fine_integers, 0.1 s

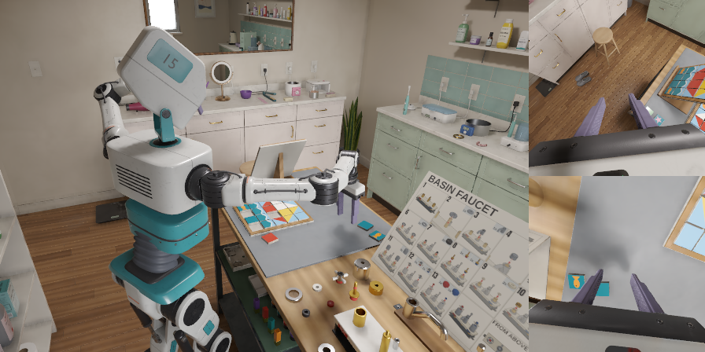R 550 -457 68, 12 -4 -99, 34 94 0, 64. L 503 321 370, 48 13 -87, 26 -97 0, 55. Base. Camera -624 -900 850, 72 52 -45, 59 -81 1
54989,-45746,6832,5194,29747,-325,6430,50252,32053,37029,-29473,-3854,-7880,5517,0,0,0

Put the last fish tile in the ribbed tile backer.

56009,-51896,6527,4627,29519,-329,6430,50251,32058,37019,-29490,-3879,-7854,5517,0,-1,0
